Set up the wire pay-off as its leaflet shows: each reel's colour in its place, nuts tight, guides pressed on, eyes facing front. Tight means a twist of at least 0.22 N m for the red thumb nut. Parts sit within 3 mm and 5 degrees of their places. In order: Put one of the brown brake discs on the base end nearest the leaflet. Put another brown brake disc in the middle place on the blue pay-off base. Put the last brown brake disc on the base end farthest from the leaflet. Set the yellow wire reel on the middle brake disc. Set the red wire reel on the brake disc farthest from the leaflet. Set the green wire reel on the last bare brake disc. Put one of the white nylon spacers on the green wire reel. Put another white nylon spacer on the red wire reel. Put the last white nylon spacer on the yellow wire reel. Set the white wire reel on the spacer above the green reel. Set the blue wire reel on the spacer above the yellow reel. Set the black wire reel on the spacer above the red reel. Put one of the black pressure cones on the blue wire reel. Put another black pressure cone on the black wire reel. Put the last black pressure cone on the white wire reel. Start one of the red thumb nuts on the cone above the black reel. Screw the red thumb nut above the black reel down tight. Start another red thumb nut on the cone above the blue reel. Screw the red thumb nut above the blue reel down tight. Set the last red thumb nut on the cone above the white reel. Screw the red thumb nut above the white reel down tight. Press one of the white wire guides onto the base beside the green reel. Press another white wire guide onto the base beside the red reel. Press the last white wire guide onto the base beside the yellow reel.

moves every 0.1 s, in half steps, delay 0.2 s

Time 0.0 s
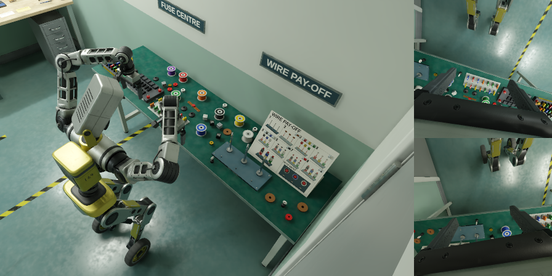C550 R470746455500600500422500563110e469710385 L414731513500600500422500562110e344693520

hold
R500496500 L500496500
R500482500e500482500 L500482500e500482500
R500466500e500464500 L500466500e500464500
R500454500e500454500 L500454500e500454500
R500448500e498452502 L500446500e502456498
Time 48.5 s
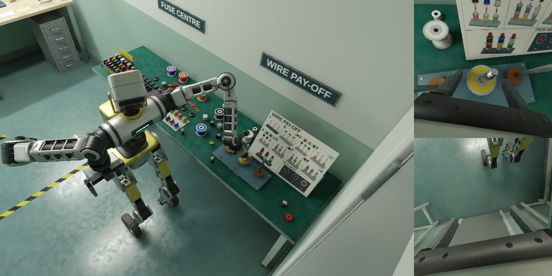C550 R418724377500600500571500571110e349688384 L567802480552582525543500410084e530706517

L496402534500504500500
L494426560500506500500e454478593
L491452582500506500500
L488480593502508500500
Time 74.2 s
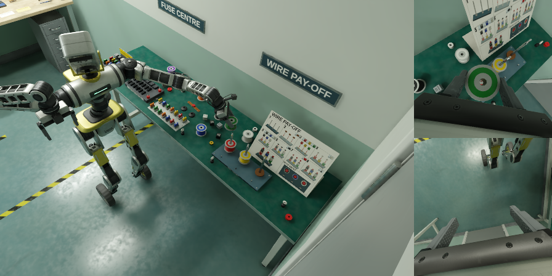C550 R355724440500600500571501571110e285688447 L547768502557582495491501400066e471746556

L502500500
hold
hold
hold
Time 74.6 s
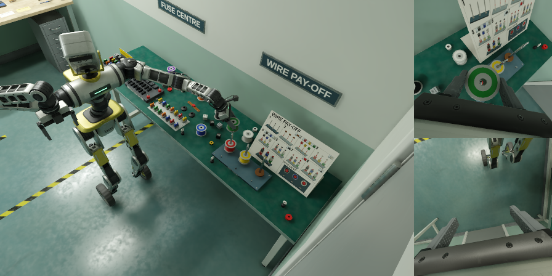C550 R355724440500600500571500571110e285688447 L548768501557582495491500400066e471745555

B508500500
B520500500
B534500500
B546500500
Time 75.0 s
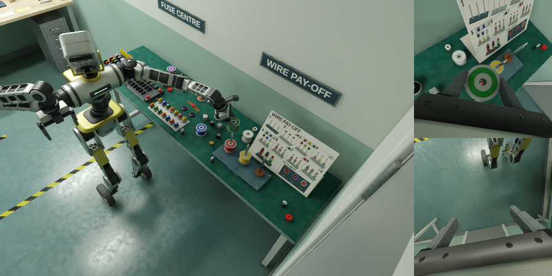C550 R357724438500600499571500571110e288688445 L550767499558582495491500400066e473745553

B555500500
B561500501
B563500501
B562500500
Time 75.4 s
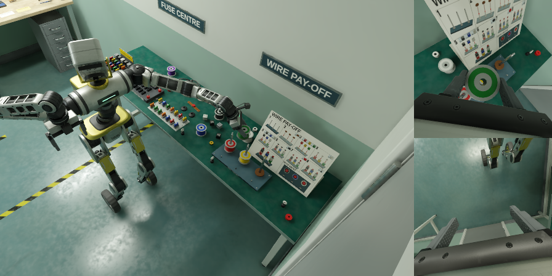C550 R373724422500600499571500571110e304688429 L566768483557582495491500400066e489745537

B558500500
B551500500
B541500500
B528500500
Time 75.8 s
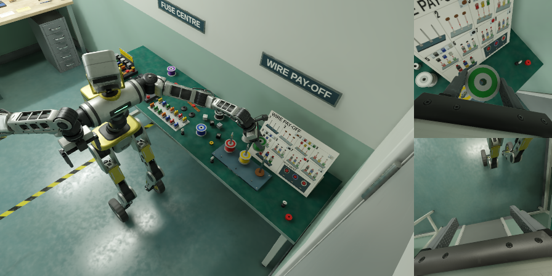C550 R392724404500600500571500571110e322688411 L584768465557582495491500400066e507745519

B515500500
hold
hold
hold
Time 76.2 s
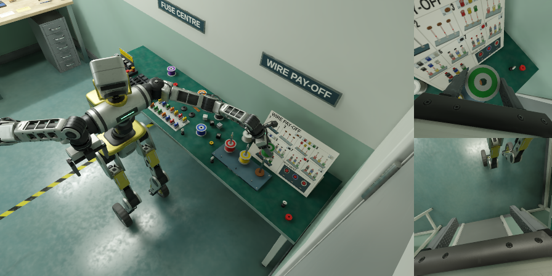C550 R397724398500600500571500571110e328688405 L590768459557582495491500400066e513745514

hold
hold
hold
hold
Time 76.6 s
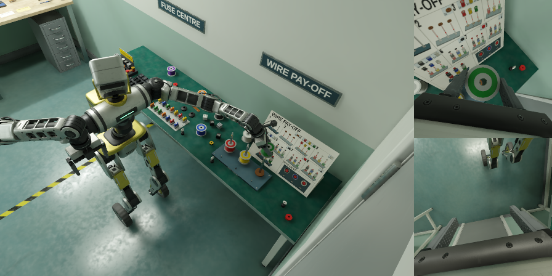C550 R397724398500600500571500571110e327688406 L590768460557582495491500400066e513745514

L500518500
L500536500
L500544500
L500538500
L498538500
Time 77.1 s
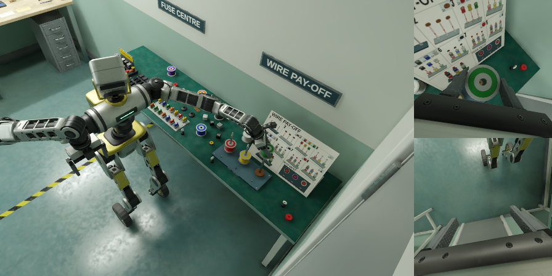C550 R397724398500600500571500571110e327688406 L590773460557582495491500400066e513748515

L498542500
L500558500
L500574500
L500584500
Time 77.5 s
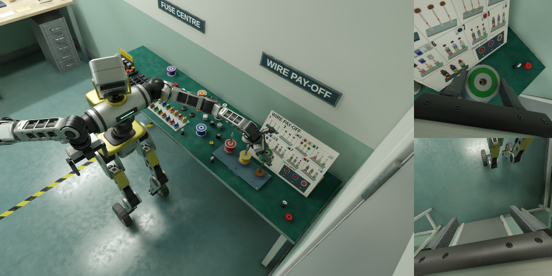C550 R397724398500600500571500571110e327688406 L590782459557582495491500400066e512753516

L500588500
L500586500e494522496
L498582500
L498562500
